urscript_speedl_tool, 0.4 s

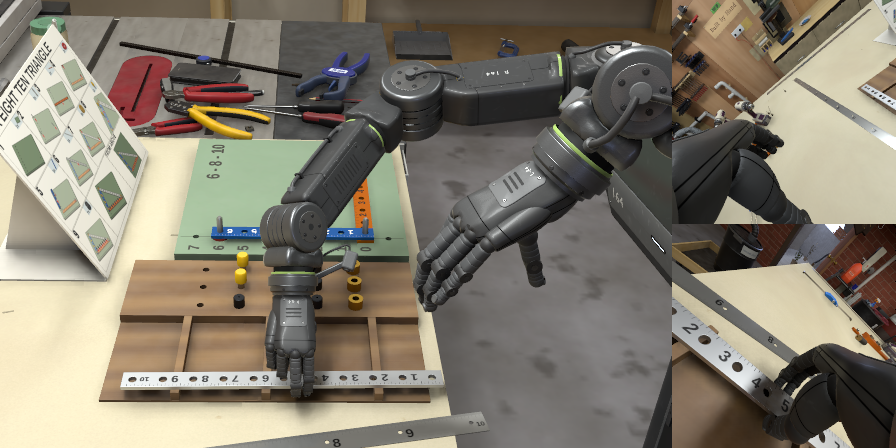R -20 804 864, 0 100 -2, 3 -2 -100, 28, tips 12 18 104, 20 58 106, 5 59 105, -8 34 55, -18 33 49. L 137 436 592, 0 100 0, 98 0 17, 81, tips 13 10 103, 18 -89 104, 3 -90 105, -11 -90 102, -24 -88 86. Base. Camera 829, 2 54 84, 100 -3 0

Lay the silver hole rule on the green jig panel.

speedl(in_tool([-0.052, 0.002, -0.001, 0.00, 0.00, 0.00]), a=5) # right
rq_move(137) # right
set_thumb([0.000, -0.009, 0.000]) # right
set_index([0.000, 0.013, 0.000]) # right
set_middle([0.000, 0.010, 0.000]) # right
set_ring([0.000, 0.000, 0.000]) # right
set_little([0.000, 0.000, 0.000]) # right
speedl(in_tool([0.000, 0.000, 0.000, 0.00, 0.00, 0.00]), a=5) # left
rq_move(0) # left
set_thumb([0.000, 0.000, 0.000]) # left
set_index([0.000, 0.000, 0.000]) # left
set_middle([0.000, 0.000, 0.000]) # left
set_ring([0.000, 0.000, 0.000]) # left
set_little([0.000, 0.000, 0.000]) # left
set_base([0.000, 0.000, 0.000])
